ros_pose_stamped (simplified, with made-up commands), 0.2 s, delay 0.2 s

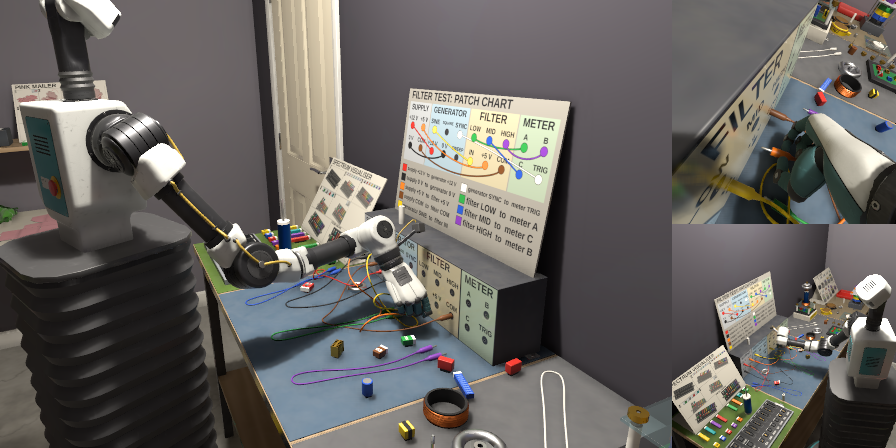R 487 -521 37, 35 3 -94, -39 -90 -17, 1, tips 18 35 106, 20 56 108, 6 45 62, -10 43 55, -22 42 51. Base. Camera -435 -1139 637, 68 66 -32, 68 -73 -3
pose: {position: {x: 0.4869, y: -0.5210, z: 0.0371}, orientation: {x: -0.961, y: 0.214, z: -0.170, w: 0.052}}
gripper: {position: 0.0006}
thumb: {thumb_x: 0.0180, thumb_y: 0.0348, thumb_z: 0.1062}
index: {index_x: 0.0202, index_y: 0.0557, index_z: 0.1080}
middle: {middle_x: 0.0065, middle_y: 0.0451, middle_z: 0.0624}
ring: {ring_x: -0.0104, ring_y: 0.0434, ring_z: 0.0554}
little: {little_x: -0.0222, little_y: 0.0422, little_z: 0.0506}
base: {forward: 0.0000, left: 0.0000, turn_left: 0.000}

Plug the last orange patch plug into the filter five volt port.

pose: {position: {x: 0.4895, y: -0.5238, z: 0.0362}, orientation: {x: -0.961, y: 0.214, z: -0.169, w: 0.052}}
thumb: {thumb_x: 0.0193, thumb_y: 0.0435, thumb_z: 0.1018}
index: {index_x: 0.0206, index_y: 0.0476, index_z: 0.1036}
middle: {middle_x: 0.0065, middle_y: 0.0456, middle_z: 0.0623}
ring: {ring_x: -0.0105, ring_y: 0.0437, ring_z: 0.0550}
little: {little_x: -0.0215, little_y: 0.0414, little_z: 0.0504}
base: {forward: 0.0000, left: -0.0002, turn_left: 0.000}
